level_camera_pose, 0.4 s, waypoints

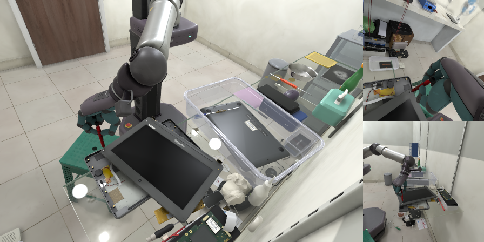R -168 410 345, -5 100 -6, -100 -5 3, 1, tips 18 34 107, 19 55 108, 7 45 63, -11 44 56, -22 42 51. Camera 503, 8 70 71, 99 -12 0
R458603336495600494400495503001t500500500i500500500m500500500r500500500l500500500

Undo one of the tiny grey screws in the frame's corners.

R457603337494600494400495503000t500505497i501495497
